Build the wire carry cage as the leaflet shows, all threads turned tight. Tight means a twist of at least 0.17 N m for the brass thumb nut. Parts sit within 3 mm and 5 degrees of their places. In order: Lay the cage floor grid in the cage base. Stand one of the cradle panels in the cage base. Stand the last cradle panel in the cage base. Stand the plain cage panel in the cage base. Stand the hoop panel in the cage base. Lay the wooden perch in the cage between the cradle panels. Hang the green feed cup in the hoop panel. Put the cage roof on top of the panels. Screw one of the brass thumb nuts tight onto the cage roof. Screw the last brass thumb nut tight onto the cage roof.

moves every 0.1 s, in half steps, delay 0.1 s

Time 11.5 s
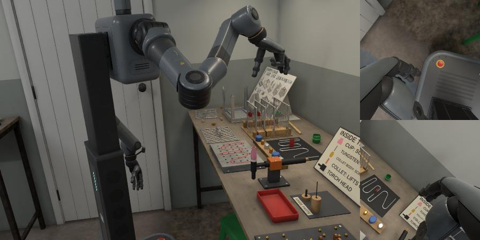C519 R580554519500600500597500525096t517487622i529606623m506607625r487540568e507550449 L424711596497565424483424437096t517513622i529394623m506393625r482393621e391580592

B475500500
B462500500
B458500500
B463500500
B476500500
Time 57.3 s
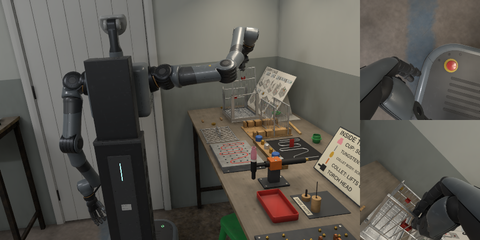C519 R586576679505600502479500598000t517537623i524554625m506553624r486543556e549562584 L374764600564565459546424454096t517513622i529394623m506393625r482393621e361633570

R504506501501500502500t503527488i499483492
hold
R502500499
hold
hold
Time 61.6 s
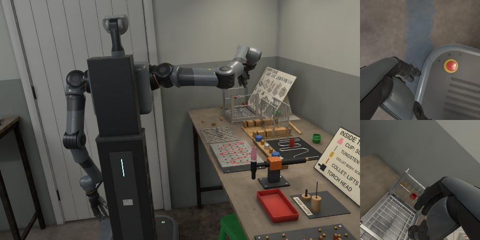C519 R589601690500600505479495598030t517523624i526570625m506570625r487540567e548571589 L374764611565564459546424454096t517513622i529394623m506393625r482393621e361633580

hold
hold
hold
hold
hold
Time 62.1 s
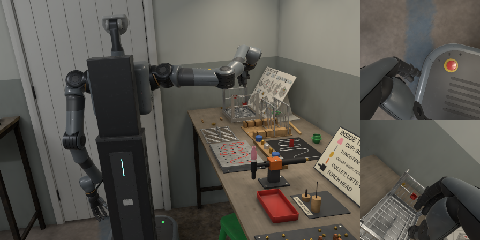C519 R589601688500600506479494598030t517523624i526570625m506570625r487540567e548571589 L374764610565565459546424454096t517513622i529394623m506393625r482393621e361633579

R504484486500508500500
R508474479500518500500
R511480469499528503500e492514473
R515490460499534503500e489528470
R517498455499536503500e485526465
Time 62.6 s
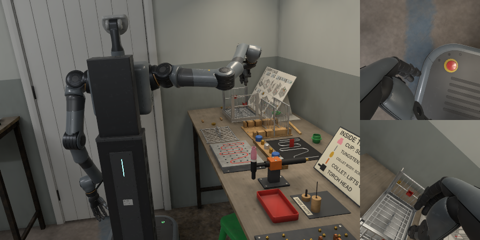C519 R591597682500600506495494600030t517523624i526570625m506570625r487540567e546574583 L374764610565565459546424454096t517513622i529394623m506393625r482393621e361634579

R517502455498536501500e484528467
R516504457498536501500e483534472
R514504458499536503500e480528469
R516504457499536503500e482526474
R515506455498536501500e481534481
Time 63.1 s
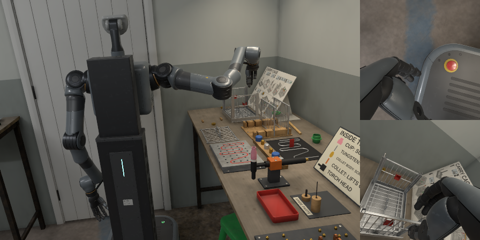C519 R596597670500600505529495596030t517523624i526570625m506570625r487540567e541582575 L374763610564565459546424454096t517513622i529394623m506393625r482393621e361633579

R516506457498536501500e481528481
R516506457498536501500e482526483
R515506455498536501500e484528488
R515504455498536501500e483524486
R516504457498536501500
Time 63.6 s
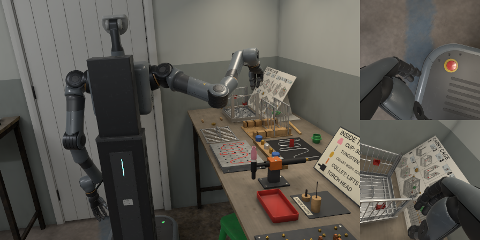C519 R600599658500600504560497580030t517523624i526570625m506570625r487540567e536589570 L374764610565565459546424454096t517513622i529394623m506393625r482393621e361633579

R516506457496536501500
R516506457496536501500
R517506455498538501500e487516493
R515506455498536501500e488528502
R516506457498536501500e492520500
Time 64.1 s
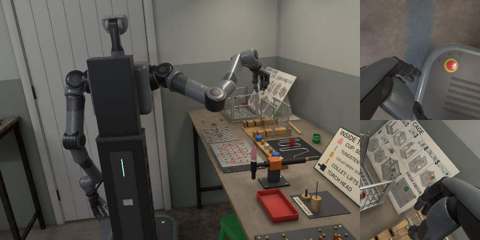C519 R605600646501600502584498555030t517523624i526570625m506570625r487540567e533593568 L374764610565565459546424454096t517513622i529394623m506393625r482393621e361633579

R516506457498536501500
R515506455498536501500
R516508457498536501500
R515512460498534501500
R511520469498526501500
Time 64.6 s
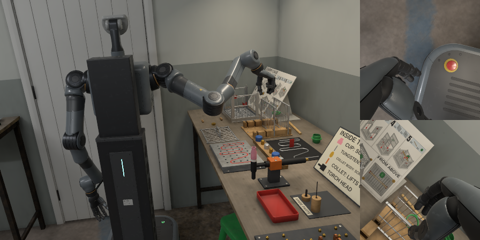C519 R609602634500600501597499523030t517523624i526570625m506570625r487540567e531595566 L374764610565565459546424454096t517513622i529394623m506393625r482393621e361634579

R508522479498518501500
R505514488499510498500
hold
hold
hold
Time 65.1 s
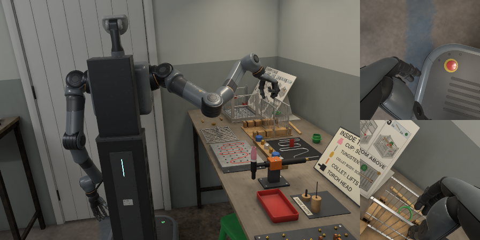C519 R611606630501600501599499512030t517523624i526570625m506570625r487540567e529596565 L374764610565565459546424454096t517513622i529394623m506393625r482393621e361634579

hold
hold
R501500502
hold
R501500502
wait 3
R499522503t500506500i499495500m500495500
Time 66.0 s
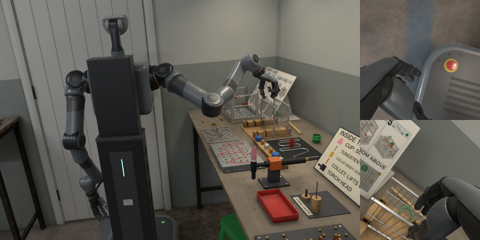C519 R611606630501600501599499512030t517523624i526570625m506570625r487540567e530596565 L374764610565565459546424454096t517513622i529394623m506393625r482393621e361634579

R499542503
R501544502t500506500i499494500m500495500
R502534499t500505500i499494500m500495500
R500518500t500505500i499494500m500495500
Rt500505500i499494500m500495500
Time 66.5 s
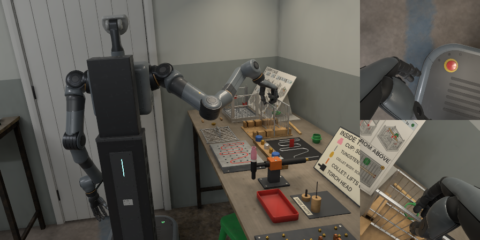C519 R611615630501600501599499512013t517532624i525561625m506562625r487540567e527599565 L374764610564565459546424454096t517513622i529394623m506393625r482393621e361634579

R498500501t500505500i499494500m500495500
Rt500506500i499494500m500495500
Rt500506500i499494500m500495500
Rt500501499i500498499m500495500
Rt501508497i499494497m500497498
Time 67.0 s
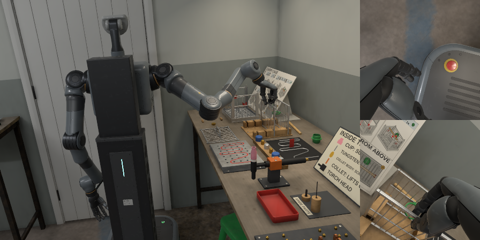C519 R611615630501600501599499512003t517536625i524555626m506555625r487540567e527599565 L374764610565565459546424454096t517513622i529394623m506393625r482393621e361634579

Rt502520492i499489495m500493495r500500498
Rt504531486i499484493m500489493r500500497
Rt504533485i499483493m500487493r500500497
Rt505531485i499482492r500500497
Rr500500497
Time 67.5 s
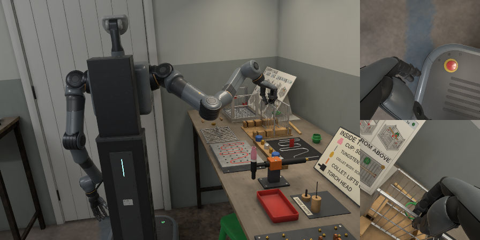C519 R611615631501600501599499512000t516538623i524554625m506555624r487540564e527599565 L374764610565565459546424454096t517513622i529394623m506393625r482393621e361634579

R500496500r500500497
R502480499e506486498
R502458499t505530486r500500497
R500430500
R498406501
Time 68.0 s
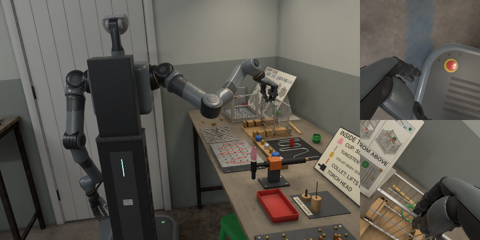C519 R612607630501600501599499512000t516538623i524554625m506555624r487540559e530596565 L374764610564565459546424454096t517513622i529394623m506393625r482393621e361633580

R498392501r500501498
R495390506e536454520
R486392521e537450524
R474400537r500502499e538452534
R461420558e532462536
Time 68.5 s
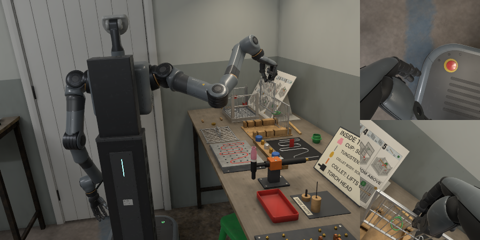C519 R608579635501600501599499512000t516538623i524554625m506555624r487542557e539584572 L374764610564565459546424454096t517513622i529394623m506393625r482393621e361633579

R452440576e529468541
R445460586503498501500e528468544
R442474591e523470541
R440482592e522468543
R439484592502500499500e521466546
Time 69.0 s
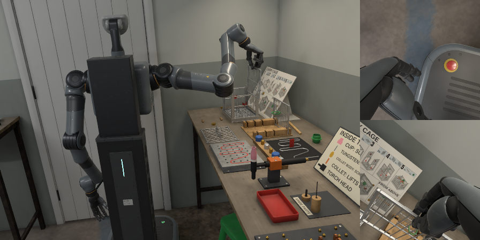C519 R594569658501600502599499513000t516538623i524554625m506555624r486543556e546575583 L374763610564565459546424454096t517513622i529394623m506393625r482393621e361633579

R439486592e519464547
R440486592503498501500e515460550 Le500500500
R442486589503498501500e514458552
R444486589e509448550
R444492584502500499500
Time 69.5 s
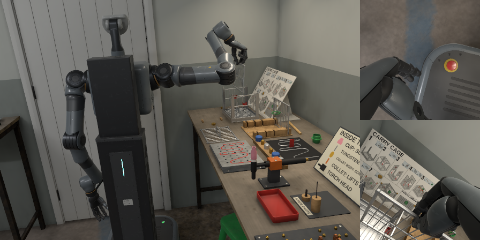C519 R578566683500600503599499514000t516538623i524554625m506555624r486543556e550563597 L374764610565565459546424454096t517513622i529394623m506393625r482393621e361633579

R447494579504500501500t506530486
R459504563
R471510542
R486508521502498499500
hold
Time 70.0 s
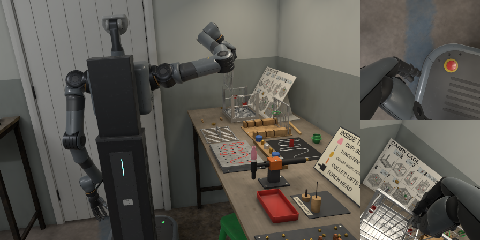C519 R568568698500600505599499514000t517538623i524554625m506555624r486543556e550554606 L374764610565565459546424454096t517513622i529394623m506393625r482393621e361633579

hold
hold
hold
hold
hold
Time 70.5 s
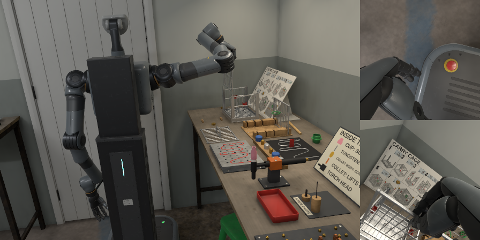C519 R568568698500600505599499514000t517538623i524554625m506555624r486543556e550555606 L374764610565565459546424454096t517513622i529394623m506393625r482393621e361633579

hold
R497498499
hold
hold
hold
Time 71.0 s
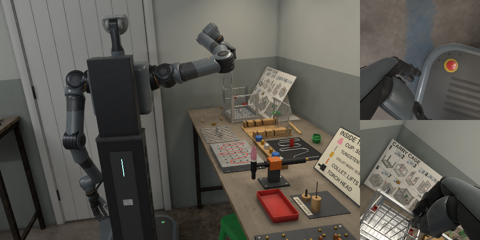C519 R568568698500600505599499514000t517538623i524554625m506555624r486543556e550555606 L374764610564565459546424454096t517513622i529394623m506393625r482393621e361633579

R501504502
R499510504
R499514504
R499516503
R500516500
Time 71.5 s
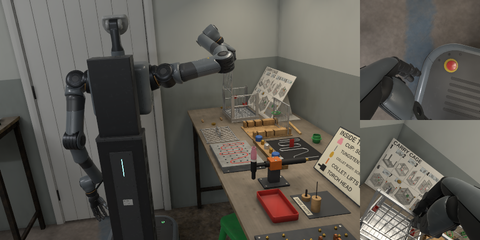C519 R568571698500600505599499514000t517538623i524554625m506555624r486543556e550555606 L374764610564565459546424454096t517513622i529394623m506393625r482393621e361633579

R500514500
R500508500
hold
hold
hold
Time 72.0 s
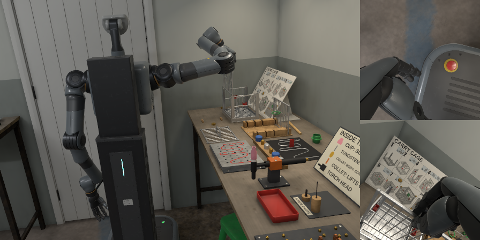C519 R568573699500600505599499514000t517538623i524554625m506555624r486543556e550556605 L374764610564565459546424454096t517513622i529394623m506393625r482393621e361633579

R496498499
R493498498
hold
hold
R500496500
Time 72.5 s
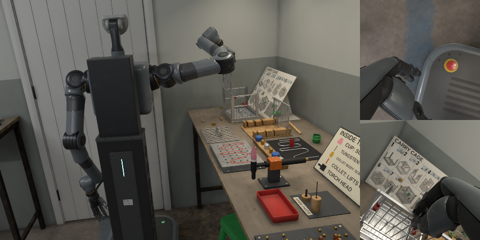C519 R567573698500600505599499514000t517538623i524554625m506555624r486543556e550556605 L374764610565565459546424454096t517513622i529394623m506393625r482393621e361633579

hold
hold
R499500503
R499504504
R501506504
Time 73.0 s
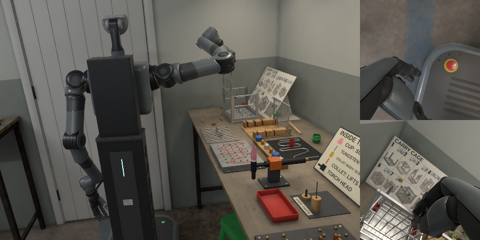C519 R567574699500600505599499514000t517538623i524554625m506555624r486543556e550556605 L374764610565565459546424454096t517513622i529394623m506393625r482393621e361633579

R500506500
R500502494
R501500489
R500498492
hold
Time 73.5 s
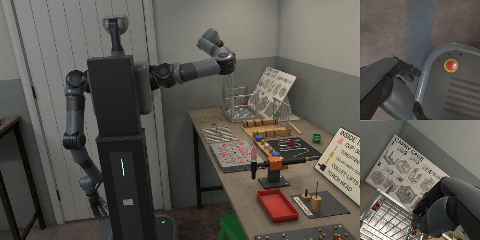C519 R567575698500600505599499514000t517538623i524554625m506555624r486543556e550557604 L374764610564565459546424454096t517513622i529394623m506393625r482393621e361633579

hold
hold
R500502500
R499504498
R499506498
R498506501
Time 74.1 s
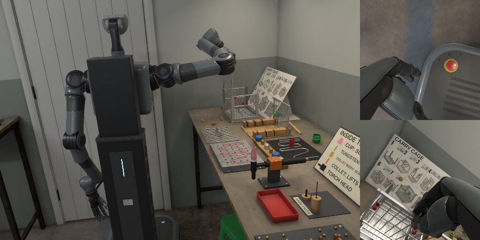C519 R568576698500600505599499514000t517538623i524554625m506555624r486543556e550557604 L374764610564565459546424454096t517513622i529394623m506393625r482393621e361633579

R497506505
R498506507497498499500
hold
hold
hold
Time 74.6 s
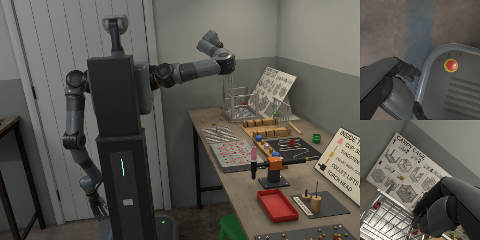C519 R567578699501600504599499515000t517538623i524554625m506555624r486543556e550557605 L374764610565565459546424454096t517513622i529394623m506393625r482393621e361633579

R496514501499500498500e499494496
R493534504499502496500
R491554505496502495500
R491566505496500495500t507530486i498481491m500486492
R496578501
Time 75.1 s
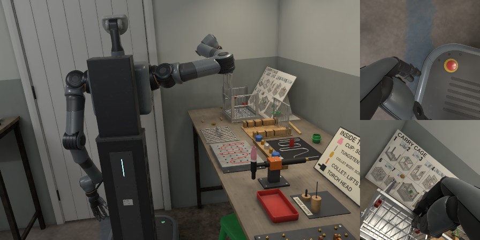C519 R566585699503600503599497514000t517538623i524554625m506555624r486543556e550556604 L374764610565565459546424454096t517513622i529394623m506393625r482393621e361633579

R498588501
R500592500
R500590500
R500568500
R498542501
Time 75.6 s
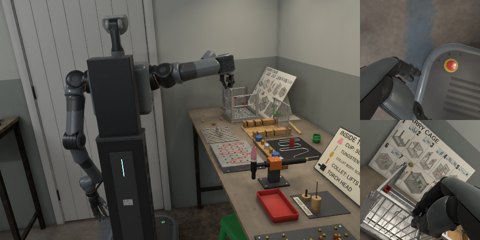C519 R566609700504600502599496514000t518538624i524554625m506554624r486543556e550557603 L374764610564565459546424454096t517513622i529394623m506393625r482393621e361633579

R497522499
R499512498
R500504500
hold
hold
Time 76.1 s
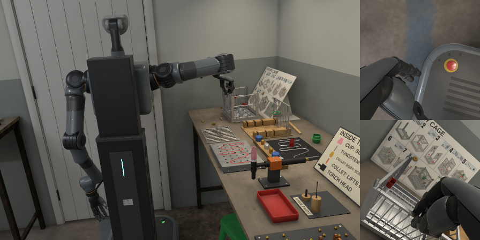C519 R566616700504600502599496514000t518538624i524554625m506555624r486543556e550556604 L374764610565565459546424454096t517513622i529394623m506393625r482393621e361633579

Rt502516494i499490496m500493496
R500498500t500501500i500499500m500499500
R500496500t500499500i500501500m500501500
R500492500t500499500i500501500m500502500
R500470500t501499499i500502499m500502499
R506450494t501498500i500503500m500502500
R530454468t500493499i501509499m500508500r500498504
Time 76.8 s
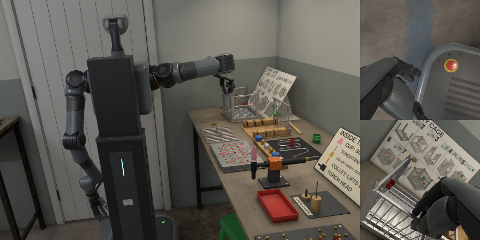C519 R566611700504600502599495514005t518535624i524557625m506557624r486543556e550558603 L374764610565565459546424454096t517513622i529394623m506393625r482393621e361633579

R555470441t499488500i501513500m500513501r500497506
R569484426m500510500r500498507
R572492423499502503500r500499506
R571496424t500498500r500500504e482554441
R569496426r500500503e480550448
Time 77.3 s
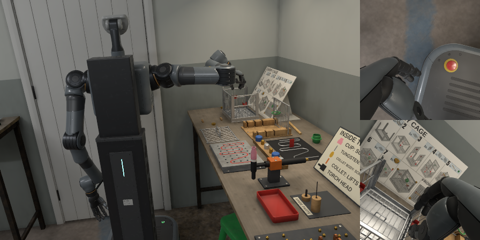C519 R580605685503600502599497514029t517524624i526570625m506569624r487540564e548569589 L374764610564565459546424454096t517513622i529394623m506393625r482393621e361633579

R569496426
R571496424498500501500e478540463
R571498424e479544473
R571498426498502501500
R571498426
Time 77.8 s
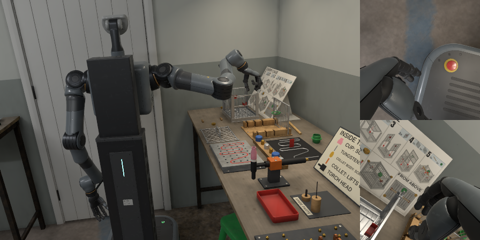C519 R600604664502600502599497514030t517523623i526570625m506570624r487540567e542582577 L374764610565565459546424454096t517513622i529394623m506393625r482393621e361633579

R569496426
R569496426501500502500e491516490
R568498429e494522500
R565502432498502501500
R558506438
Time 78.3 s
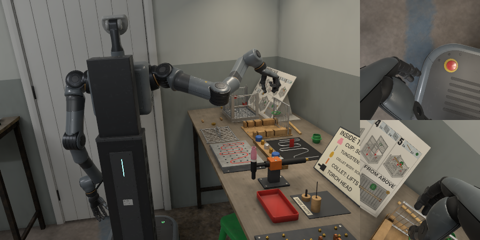C519 R621603642501600501599499513030t517523624i526570625m506570624r487540567e539587574 L374764610565565459546424454096t517513622i529394623m506393625r482393621e361634579

R545512450
R531518465500500500500
R516512483
hold
hold
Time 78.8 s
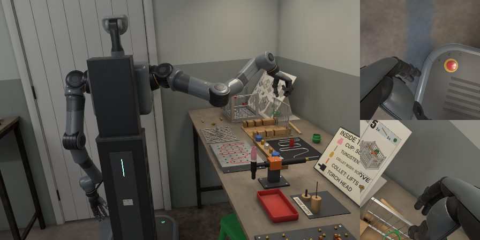C519 R630606632500600501599500513030t517523624i526570625m506570624r487540567e539587573 L374764610565565459546424454096t517513622i529394623m506393625r482393621e361634579

hold
R499522503t500503500i500496500m500498500
R499542503t500505500i499494500m500496500
R501544502t500505500i499494499m500496500
R501534502t500504500i499494499m500496500
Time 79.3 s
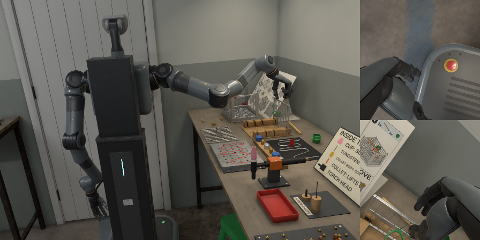C519 R630611633500600500599500512023t517527624i525566625m506567624r487540567e538590573 L374764610565565459546424454096t517513622i529394623m506393625r482393621e361634579

R500518500t500504500i500495500m500496500
Rt500504500m500496500
Rt500504500i500496500m500496500
Rt500504500i500495500m500496500
Rt500504500i500495500m500496500
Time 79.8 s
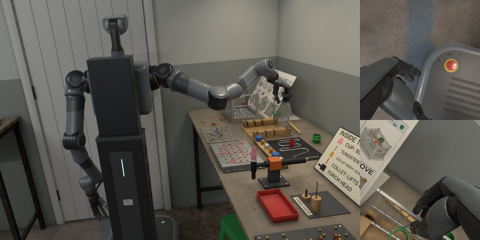C519 R630615633500600501599499512010t517533624i525559625m506561624r487540567e537590573 L374764610565565459546424454096t517513622i529394623m506393625r482393621e361634579

Rt500504500i500495500m500496500
Rt500504500i500495500m500496500
Rt500499500i500499500m500495500
Rm500495500
Rt500508498i500495498m500499499
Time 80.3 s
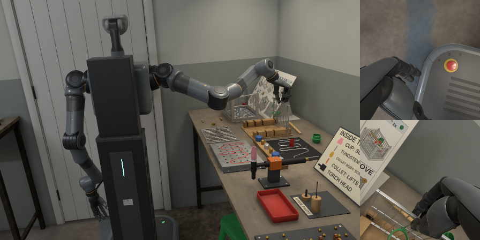C519 R630614633501600501599499512004t517534624i524555625m506555625r487540567e537590573 L374764610565565459546424454096t517513622i529394623m506393625r482393621e361634579

Rt502521493i499489496m500495496r500500498
Rt504531488i499484494m500490494r500500497
Rt504531485i499482492m500487493r500500497
Ri498481492r500500497
R500490500t505530486r500500497
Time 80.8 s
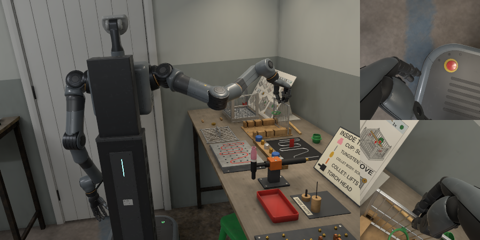C519 R630615633500600501599499512000t516538623i524554625m506554624r487540564e537590573 L374764610565565459546424454096t517513622i529394623m506393625r482393621e361634579

R500472500r500500497
R501444502r500500497
R498418501e514466506
R498400501r500501497e518458509
R498390501e519456515
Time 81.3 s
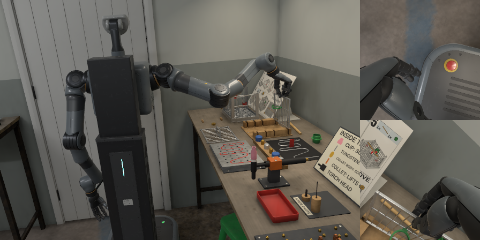C519 R630604633501600501599499512000t516537623i524554626m506554624r487540559e539587574 L374763610564565459546424454096t517513622i529394623m506393625r482393621e361633579

R498388501e519458521
R499388504r500501499e518454526
R496392514e520448531
R490396528e520444538
R482410552497500499500
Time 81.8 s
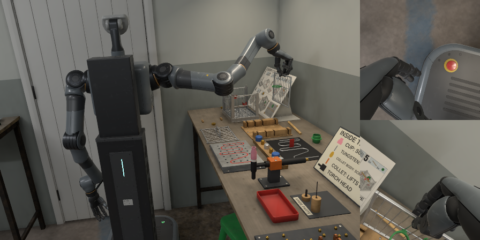C519 R630575634500600501599499513000t516537623i524553625m506554624r487542557e545574580 L374763610564565459546424454096t517513622i529394623m506393625r482393621e361633579

R477430574
R472454590
R470478599
R469494602498498501500
R467502602e502462541
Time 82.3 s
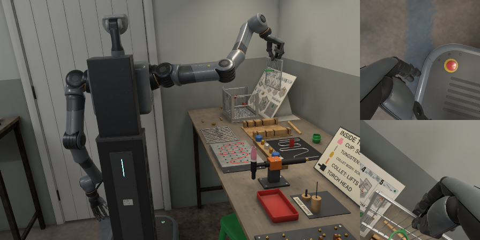C519 R622560658501600499599499513000t516537623i524553625m506554624r487542557e550560596 L374764610564565459546424454096t517513622i529394623m506393625r482393621e361633580

R467506602499500498500e500458542
R466506601497500499500e496454549
R467504602
R468508600
R469508597
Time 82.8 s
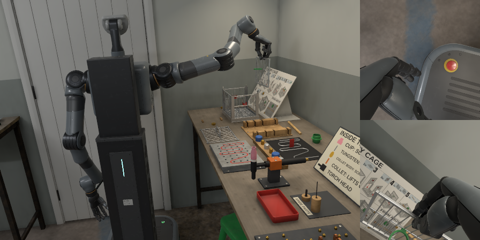C519 R613562685501600497599500513000t516537623i524553625m506554624r487542557e548548610 L374764610564565459546424454096t517513622i529394623m506393625r482393621e361634579

R472510590
R476514577500498500500t506530486i498481491r500501500
R482520556
R489516533
R495506512
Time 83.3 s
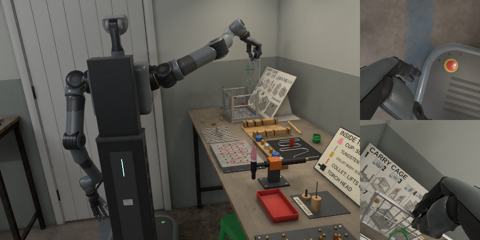C519 R607567706500600497599500514000t516537623i524553625m506554624r486543557e543539623 L374764610565565459546424454096t517513622i529394623m506393625r482393621e361634579

hold
hold
hold
hold
R501504502500502500500
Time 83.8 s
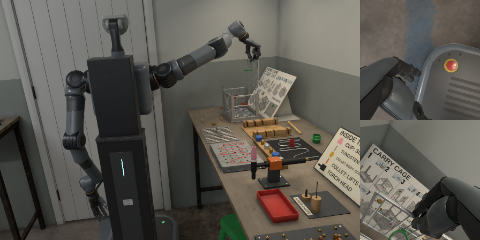C519 R607568707500600497599500514000t516537623i524553625m506554624r486543557e544539623 L374764610564565459546424454096t517513622i529394623m506393625r482393621e361634579

R503512501500504500500
R503516501502504499500
R501516502
R500514500
R499512498
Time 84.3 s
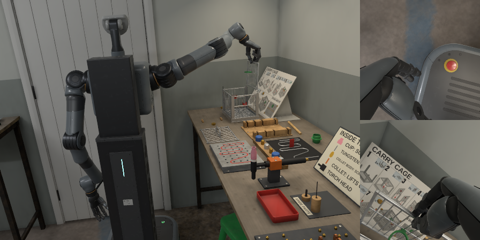C519 R607572708501600498599500512000t516537623i524553625m506554624r486543557e544540623 L374764610564565459546424454096t517513622i529394623m506393625r482393621e361634579

R499508498
hold
hold
hold
hold
